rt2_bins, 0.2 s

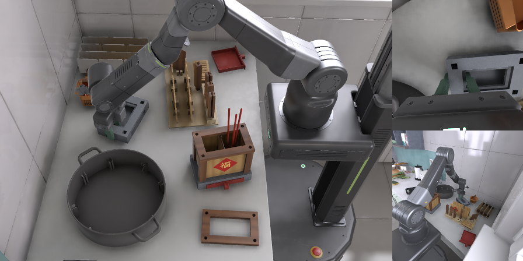R 650 56 819, 0 0 -100, -33 -94 0, 36. Camera 393 872 1893, 0 -61 -79, -100 -2 1

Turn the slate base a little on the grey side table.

0 132 123 128 128 128 109 194
